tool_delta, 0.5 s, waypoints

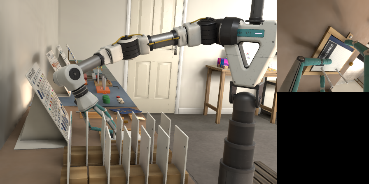R -101 417 1146, 51 85 11, 84 -52 16, 108, tips 0 23 185, 70 38 200, -69 39 200. Base. Camera 1222, 1 19 98, 100 -6 0

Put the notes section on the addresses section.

R500522465501500500499t500500500i498501499m501500500 B500500500
